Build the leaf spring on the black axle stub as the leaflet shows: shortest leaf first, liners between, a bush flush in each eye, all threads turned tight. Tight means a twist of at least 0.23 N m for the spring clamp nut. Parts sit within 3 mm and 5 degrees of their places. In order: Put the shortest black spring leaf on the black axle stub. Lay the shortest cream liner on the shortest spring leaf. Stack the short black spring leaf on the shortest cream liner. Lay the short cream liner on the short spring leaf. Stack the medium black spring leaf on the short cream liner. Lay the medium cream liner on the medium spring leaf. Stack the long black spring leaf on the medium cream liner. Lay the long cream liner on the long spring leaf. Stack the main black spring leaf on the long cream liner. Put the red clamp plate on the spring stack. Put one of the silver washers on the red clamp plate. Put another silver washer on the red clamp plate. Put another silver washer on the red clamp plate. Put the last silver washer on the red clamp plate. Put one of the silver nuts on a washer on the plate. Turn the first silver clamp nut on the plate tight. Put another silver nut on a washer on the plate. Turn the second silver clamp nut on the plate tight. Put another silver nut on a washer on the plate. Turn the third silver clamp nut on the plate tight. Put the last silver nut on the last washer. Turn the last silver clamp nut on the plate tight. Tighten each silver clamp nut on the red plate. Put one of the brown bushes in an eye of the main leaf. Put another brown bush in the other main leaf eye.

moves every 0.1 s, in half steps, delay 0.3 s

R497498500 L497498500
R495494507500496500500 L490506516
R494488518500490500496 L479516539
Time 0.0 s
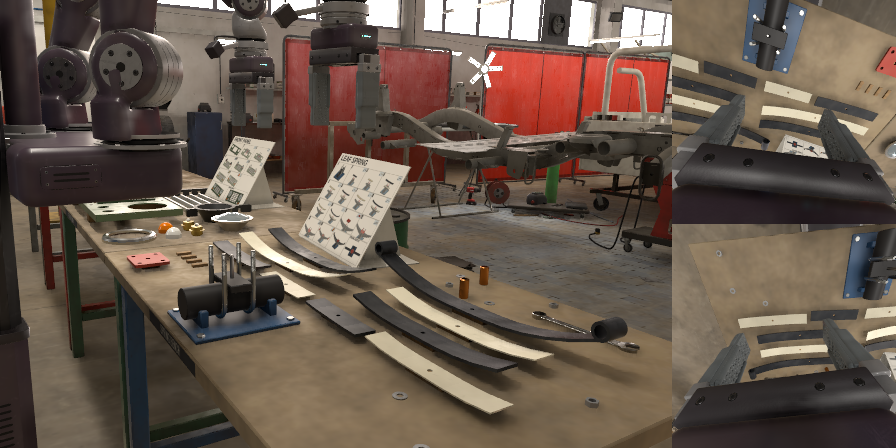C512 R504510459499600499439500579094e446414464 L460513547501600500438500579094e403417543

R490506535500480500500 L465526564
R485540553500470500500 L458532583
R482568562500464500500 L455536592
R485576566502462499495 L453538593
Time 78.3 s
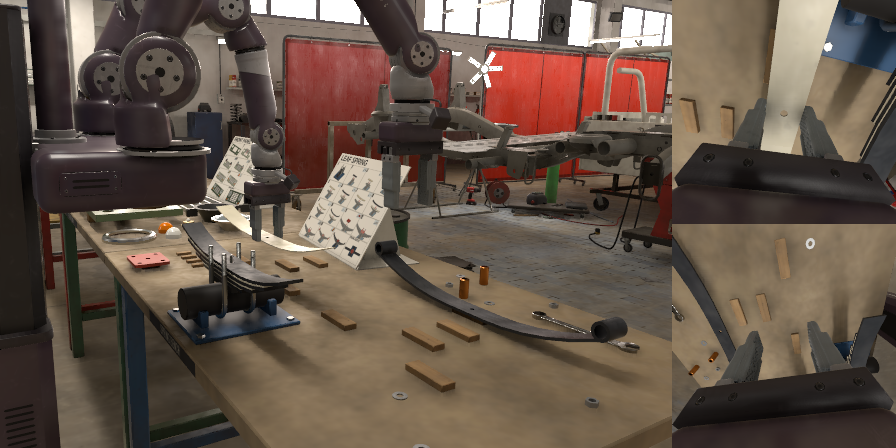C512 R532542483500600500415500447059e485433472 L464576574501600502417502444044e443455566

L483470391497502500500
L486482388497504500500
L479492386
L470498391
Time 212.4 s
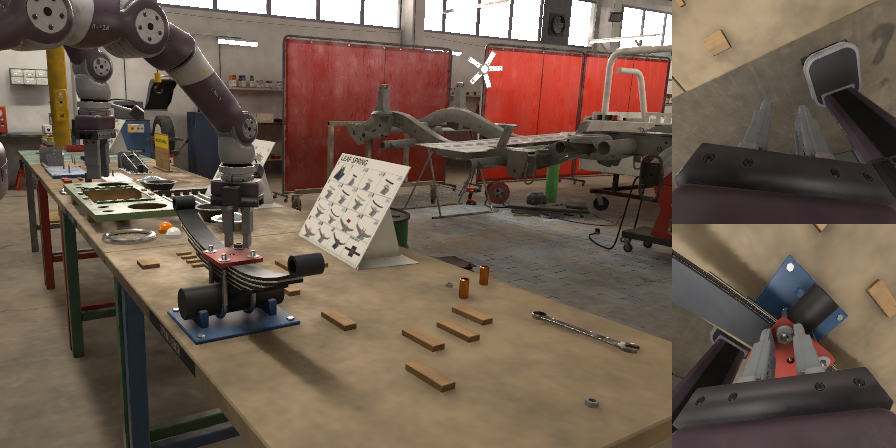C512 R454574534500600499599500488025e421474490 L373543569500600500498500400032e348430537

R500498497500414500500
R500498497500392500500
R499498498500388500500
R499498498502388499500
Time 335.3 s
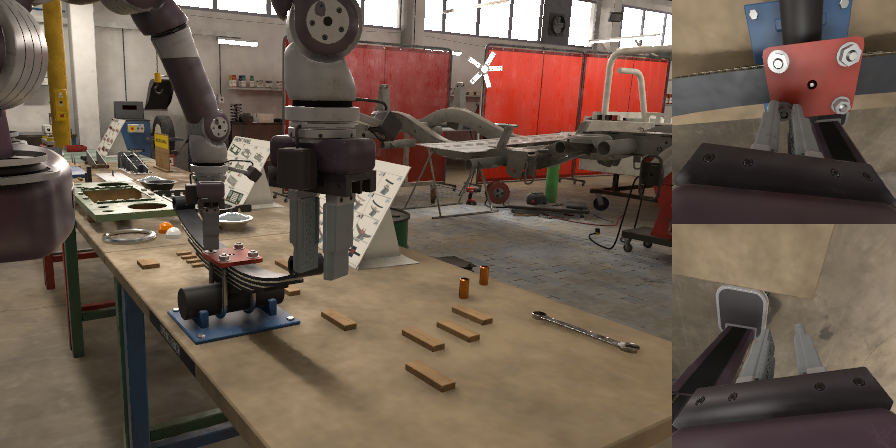C512 R499543389500600501579500439028e461427383 L443571529500600500524500403016e417455502

L497500500500612500500
L497500500500612500500
L498500501500612500500
L498500501500614500500
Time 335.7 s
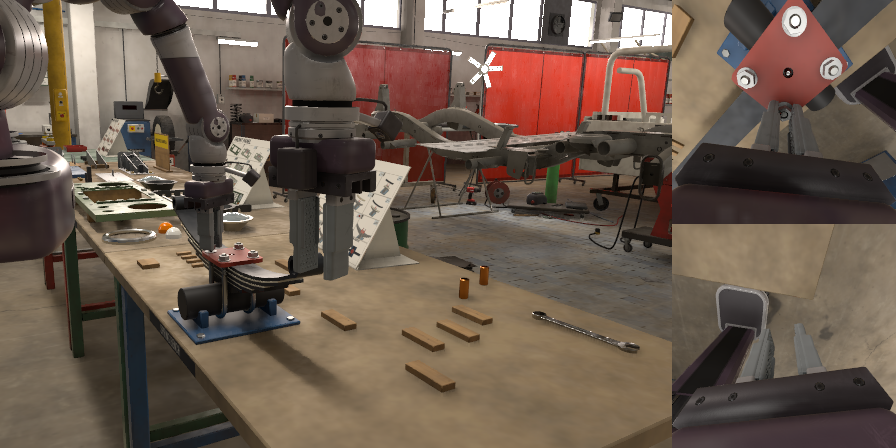C512 R499543389500600501579500439028e461427383 L443571529501600501451501413016e417455501

L498500501500614500500
L498500501500612500500
L498500501500612500500
L498500501500612500500
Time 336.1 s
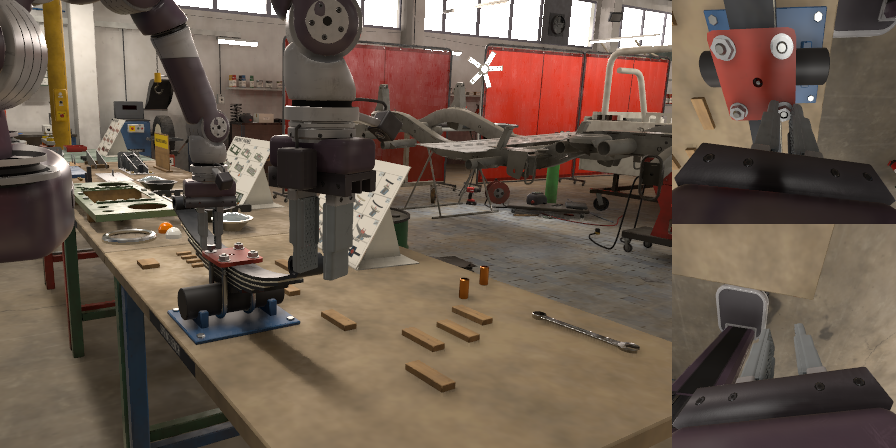C512 R499543389500600501579500439028e461427383 L443571528501600500401501486016e417455502

L498500501500612500500
L500500500500610500500
L500500500500612500500
L500500500502612499500
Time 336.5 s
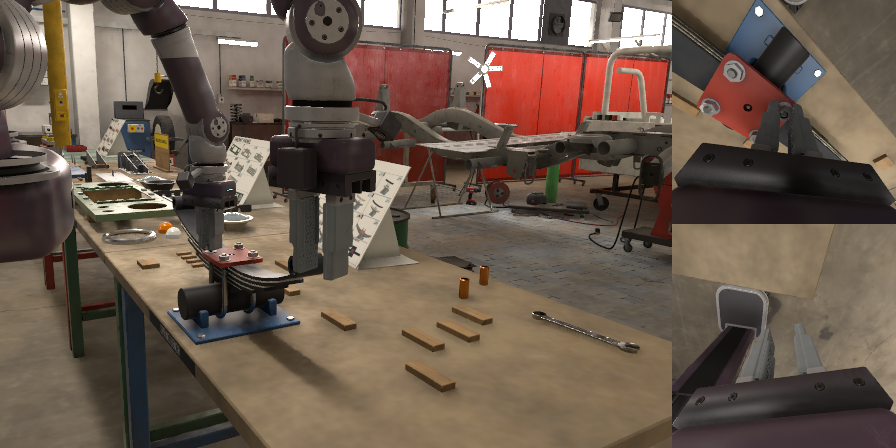C512 R499543389500600501579500439028e461427383 L443571528500600500421500561016e417455502

L500500500502612499500
L500498500500612500500
L500498500500612500500
L500498500500612500500
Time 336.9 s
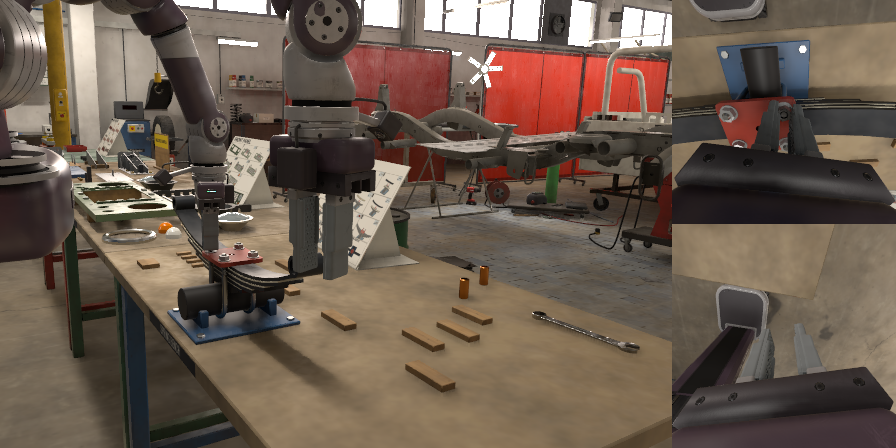C512 R499543389500600501579500439028e461427383 L443571529500600500479500598016e417455502

L500498500500612500500
L500498500499612498500
L500498500499612498500
L499498498502612499500
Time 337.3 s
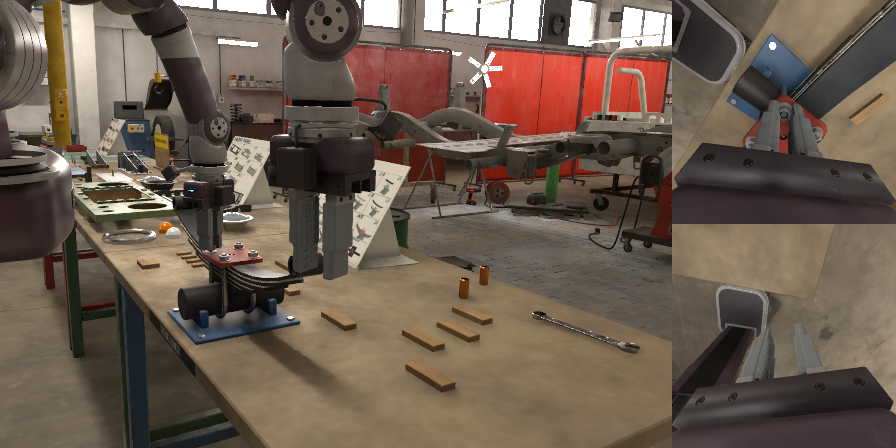C512 R499543389500600501579500439028e461427383 L443571529500600500564500577016e417455502

L499498498502612499500
L499498498500604500500
L499498498499566498500
hold
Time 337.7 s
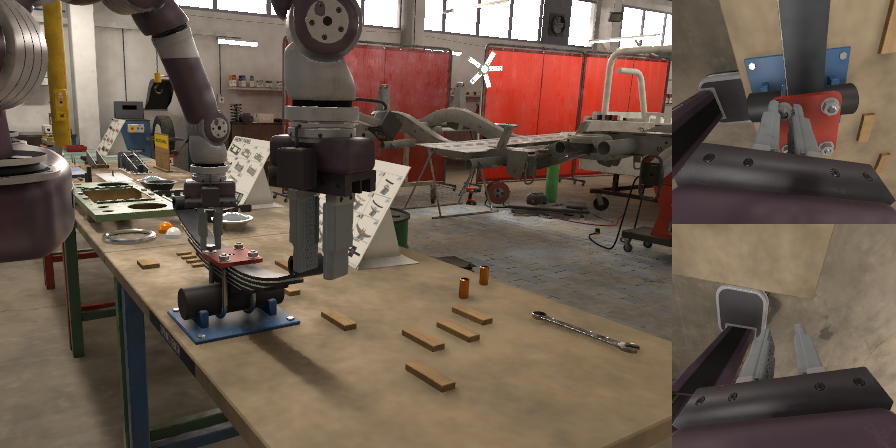C512 R499543389500600501579500439028e461427383 L443571529500600501600500506016e417455502

L499498498500504500500
hold
hold
L499498498500500500510
